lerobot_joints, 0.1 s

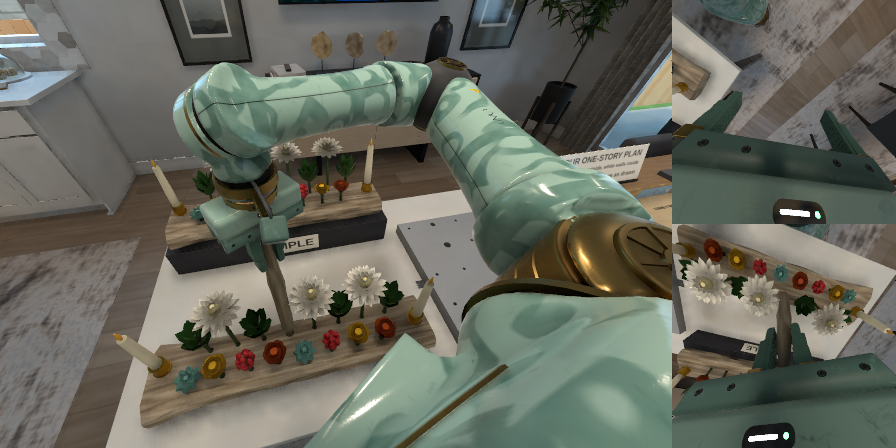R joints 101 43 -85 126 138 -116 123, 353 -150 296, 0 0 -100, 1 100 0, 20. L joints 136 90 -117 122 144 -128 79, 326 424 309, 0 0 -100, 0 100 0, 110. Torso joints 397. Base. Head -43 44. Camera 106 -56 605, 52 -49 -70, -68 -73 0
{"right_j1.pos": 100.8, "right_j2.pos": 42.9, "right_j3.pos": -84.8, "right_j4.pos": 126.3, "right_j5.pos": 138.2, "right_j6.pos": -116.4, "right_j7.pos": 123.3, "right_grip.pos": 18, "left_j1.pos": 136.4, "left_j2.pos": 90.1, "left_j3.pos": -117.2, "left_j4.pos": 122.5, "left_j5.pos": 144.1, "left_j6.pos": -128.3, "left_j7.pos": 79.3, "left_grip.pos": 100, "t1.pos": 397.3, "forward.pos": 0.0, "left.pos": 0.0, "turn_left.pos": 0.0, "pan.pos": -43.2, "tilt.pos": 44.3}

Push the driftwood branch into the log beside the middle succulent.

{"right_j1.pos": 98.3, "right_j2.pos": 42.9, "right_j3.pos": -85.4, "right_j4.pos": 126.9, "right_j5.pos": 134.9, "right_j6.pos": -115.3, "right_j7.pos": 122.9, "right_grip.pos": 14, "left_j1.pos": 136.4, "left_j2.pos": 90.1, "left_j3.pos": -117.2, "left_j4.pos": 122.5, "left_j5.pos": 144.1, "left_j6.pos": -128.4, "left_j7.pos": 79.3, "left_grip.pos": 100, "t1.pos": 397.3, "forward.pos": 0.1, "left.pos": 0.1, "turn_left.pos": 0.0, "pan.pos": -43.1, "tilt.pos": 44.3}
